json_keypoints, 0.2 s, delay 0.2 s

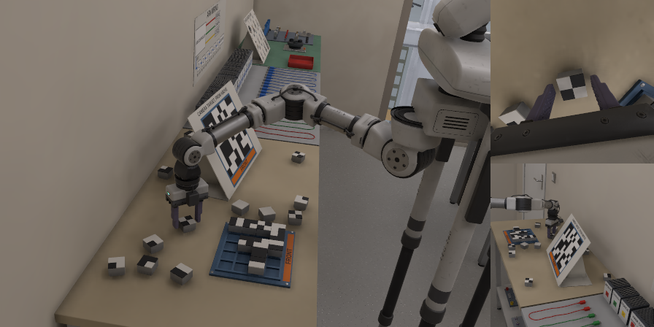R 809 33 31, 0 0 -100, -77 -64 0, 60. Base. Camera 546 1118 818, 9 -88 -47, -99 -14 7
{"arm": {"points": [809.8, 33.5, 151.2, 840.0, 58.8, 31.1, 778.8, 7.9, 31.3]}, "base": [0.0, 0.0, 0.000]}

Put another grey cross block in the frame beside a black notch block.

{"arm": {"points": [810.1, 33.1, 149.8, 817.7, 39.9, 29.7, 801.3, 26.3, 29.8]}}
